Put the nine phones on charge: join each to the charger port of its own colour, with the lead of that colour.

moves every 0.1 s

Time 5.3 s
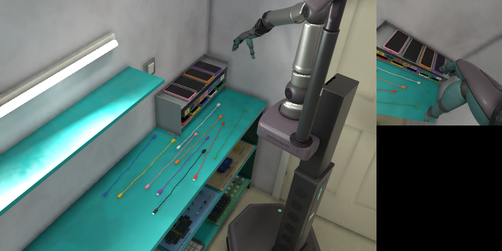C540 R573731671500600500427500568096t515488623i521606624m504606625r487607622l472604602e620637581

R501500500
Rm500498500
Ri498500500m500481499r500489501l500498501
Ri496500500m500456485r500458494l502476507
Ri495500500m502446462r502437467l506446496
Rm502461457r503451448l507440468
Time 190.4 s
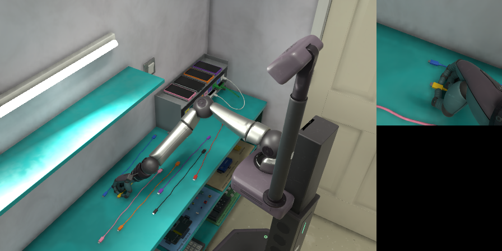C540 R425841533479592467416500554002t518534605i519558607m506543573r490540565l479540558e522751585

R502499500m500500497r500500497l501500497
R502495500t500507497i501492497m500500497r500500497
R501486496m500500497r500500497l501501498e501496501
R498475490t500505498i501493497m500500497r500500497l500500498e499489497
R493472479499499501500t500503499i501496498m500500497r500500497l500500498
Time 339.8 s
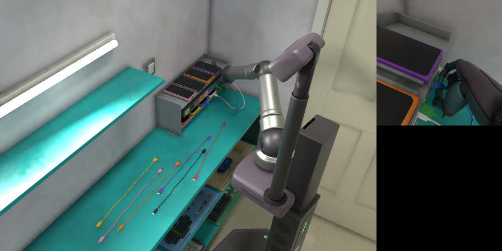C540 R554809721470591528551491585004t516534606i520560608m507545563r490543556l478541551e590721612

R492499499499507504500t506528480i505473479
R490499500m500500499r500500499
hold
hold
hold
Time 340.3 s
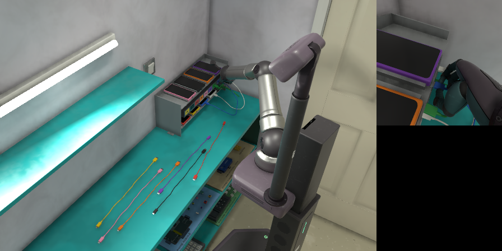C540 R553809720469590529557494582003t516535606i518560608m507545562r490543556l478541551e589722612

R489499502
R487499502500499501500
R487499502
hold
hold
hold
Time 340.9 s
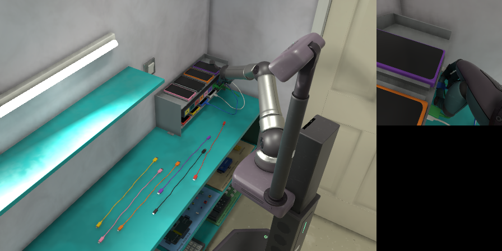C540 R552810721468590529557494582002t515536606i518560609m507545562r490543556l478541551e588723613

hold
R495498501502497500500t503515492i503484491
R498499501503495499500t500499500i500499500
R499499501503494499500t500498500i499502500
Rt500496502i498504500
R499500500t502493501i499506499m500499503r500499502l500499501
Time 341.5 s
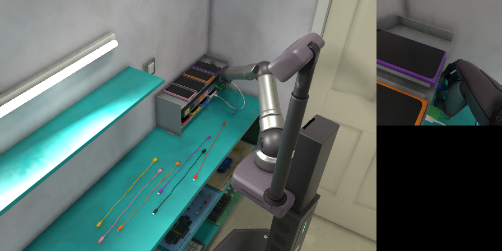C540 R551809722467590529552492585005t514534606i518563609m507545562r490543556l478541551e589723613

Rt503493502i499504499m500499507r500500504l500499504
Rt504492501m500498507r500499504l500499503
R498500497t504494500i500499499m500500506r500497504l501499505
R503499493t504494500m500500505r500498504l501499504
R509499489t504494500r500499505l501499504
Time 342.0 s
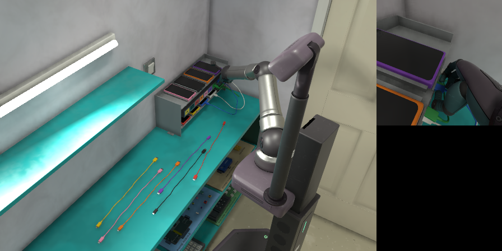C540 R552809722467590529552492585009t517530606i518565607m507543572r490540562l479539557e590723613

R515498485t504494500l500500502
R518497484t501493501i500501501
R514497487t499493500m500500501r500500501l500500501
Rt498494500
R504499497t497502501
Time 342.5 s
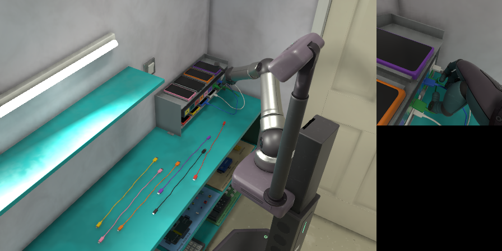C540 R557809718467590529552491585016t520524606i518566608m507543574r490540566l478539560e592718610

Rt498504500
hold
Rt499502500
hold
R501497498i500499500
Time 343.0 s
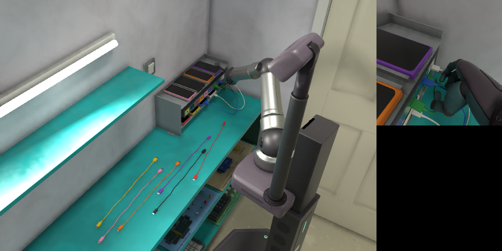C540 R558809718467590529552491585012t517528606i518566608m507543574r490540566l478539560e592717610

R507487494t500502499i500497498m500500499l500500499
R512476487500501500500t500503499i500495498m500500498r500500499e506477488
R513470476500506501500t500501499i500498499m500500499e501466480
R508471465499511501500t500498501i500502501m500500501e491461476
R498478454499517501500t500496501i499505501r500500501l501500501e481461473
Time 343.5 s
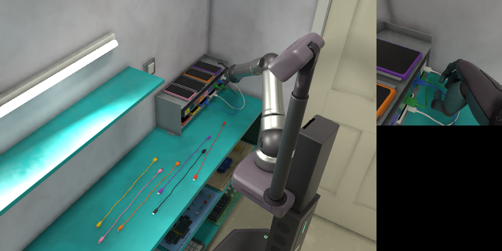C540 R561801710469590531558492581010t517529606i518564607m507543574r490540565l478539559e593708605

R491484448499521501500
R488488444500523501500
R486490443500524502500
R486492443500525502500
R485495445500525502500
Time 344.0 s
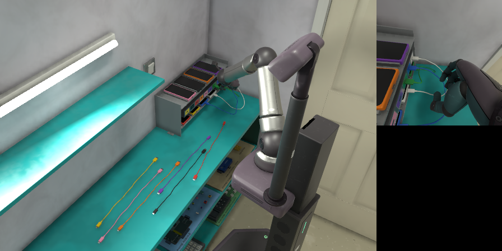C540 R556796689477589540581494559014t517526606i517567608m507543574r490540566l479539560e583696595

R484499446500525501500
R483503447500525501500
R481508448500525501500
R480512449500525501500
R478517450500525501500
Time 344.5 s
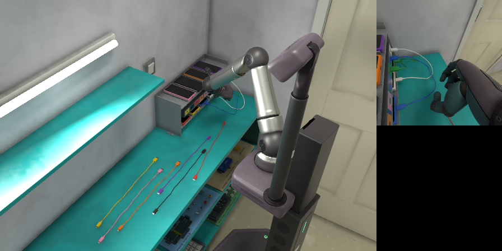C540 R550798670490588546596496528014t517526606i517567608m507543574r490540566l479539560e573693590

R477521451500525501500
R475526452500525502500
R475529453501524502500
R475532454501524501500
R475533455501524501500
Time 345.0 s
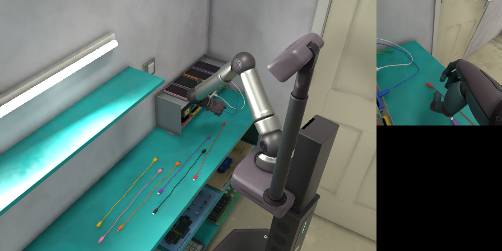C540 R540809651505588548600498495014t517526606i517567608m507543574r490540566l479539560e561700592

R475534457501525501500
R476534458501525501500
R477535458501524501500
R479535459501524501500
R481535461501523501500
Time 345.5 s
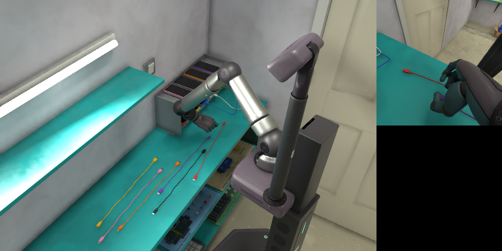C540 R531823635520587546592499462014t517526606i517567608m507543574r490540566l479539560e548713595

R484533466501521501500
R490524476501515501500
R495513487
R499504495500503500500
hold
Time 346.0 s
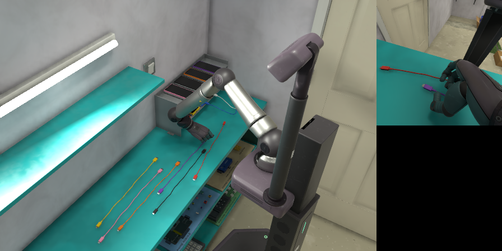C540 R527830627526586543585500447014t517526606i517567608m507543574r490540566l479539560e543722596

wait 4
R502500500
hold
hold
R507506505t500502499i500498499
R512512510t500507498i501494498m500500498r500500498l500500498
R515518514t500503499i500497499m500501500r500500499l500500499
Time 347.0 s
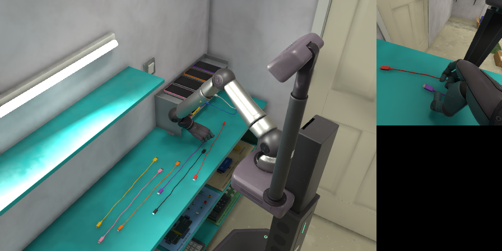C540 R529832628527586543585500447011t517529606i518565607m507543574r490540566l479539559e543723597

R514520514t501507498i501494498m500500498r500500498l500500498
R510520510t500498501i499502501m500500501r500500501l500500501
R507519505i499503502
R504516502
R502513501t500498501
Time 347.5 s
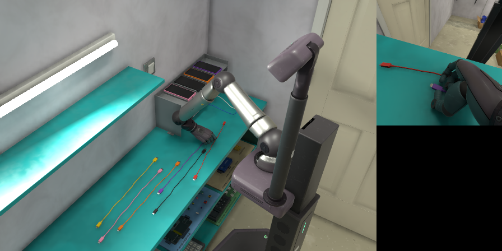C540 R532840632527587542585500447010t517529606i517565608m507543574r490540566l479539559e543729600

hold
hold
R501503500
Rt500504501i501495501
hold
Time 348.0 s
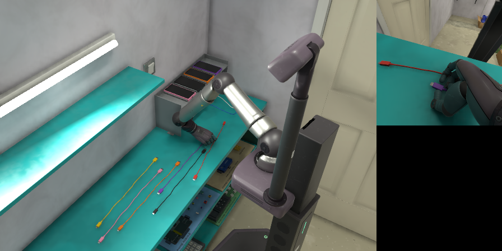C540 R532841632527586543585500447008t518530606i518563608m507543574r490540566l479539559e543730600

hold
Rt499503500i500495500
Ri500495500
Rt499502500i500495500
Rt499500499i500499499
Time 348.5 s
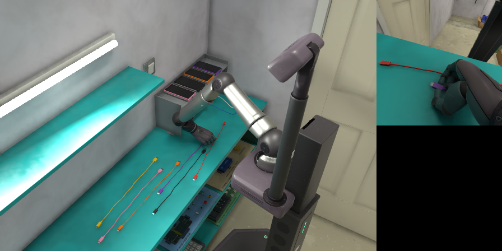C540 R532841632527586543585500447003t518533606i518558608m507543574r490540566l479539559e543730600

Rt500506497i501494497m500500498r500500498l500500498
Rt501511494i502490494m500500497r500500497l501500497
Rt501512494i502489494m500500497r500500497
R501501499t501513494i503487494m500500497r500500497l501501497
R501498499m500500497r500500497
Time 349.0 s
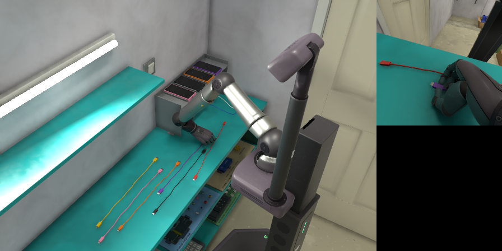C540 R533841632527586543585500447002t519534606i518557607m507543570r490540562l479540556e543730600

R501492499m500500497r500500497l500500498
R501481499m500500497r500500497l500500498
R501472500t500511494i502489493m500500497l500500498
R501474500t500507496i502493496m500500497r500501497l500501498
Rt500505497i501495497m500500497l500501498
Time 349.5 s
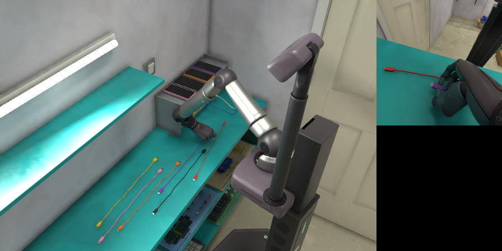C540 R533834632526586543585500447002t518534606i519557608m507543565r491540558l479540552e545724599

R501494499m500501498
Rr499501499l500501499
Rm500501499
hold
R501491500r500502499
R501477500
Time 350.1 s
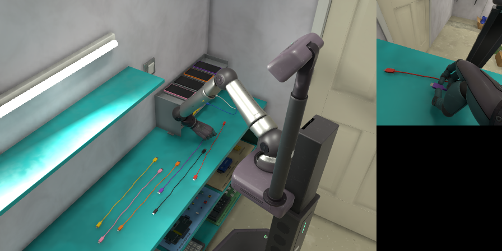C540 R533832632527586543585500447002t518534606i518557608m507545563r490542556l478542551e545723599

R502463502500499501500
R505456505500498501500
R510456512500493500500
R516460520500487500500
R521465527500480500500
